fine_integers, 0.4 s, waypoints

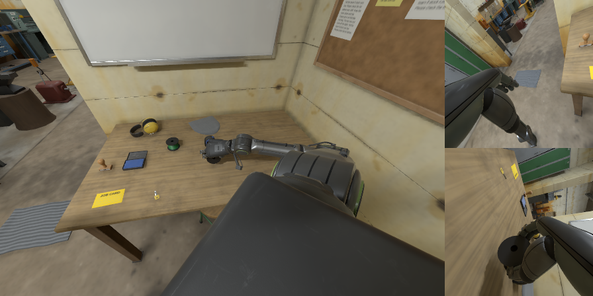R 493 -539 819, 45 -43 -78, 76 64 9, 59, tips 18 16 148, 28 93 149, 8 93 149, -12 49 69, -25 48 62. L 729 265 986, 0 0 -100, -100 0 0, 114, tips 18 13 147, 25 -124 148, 5 -125 149, -15 -125 145, -33 -123 122. Camera 103 -70 1427, 43 -60 -67, -82 -58 0
49309,-53873,81851,10877,22413,-2623,5923,1826,1585,14818,2824,9300,14924,760,9276,14925,-1156,4872,6862,-2524,4771,6232,72883,26474,98626,-22215,22212,47,11420,1789,1260,14701,2510,-12409,14842,479,-12450,14910,-1495,-12533,14464,-3345,-12296,12239

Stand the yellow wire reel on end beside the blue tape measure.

49874,-58584,86123,14686,22893,-225,4425,1902,3894,14499,2703,8169,14797,735,8152,14684,-1200,5095,6695,-2510,4837,6161,72882,26480,98622,-22215,22213,23,11420,1789,1260,14701,2510,-12409,14842,478,-12450,14910,-1495,-12534,14464,-3345,-12296,12239
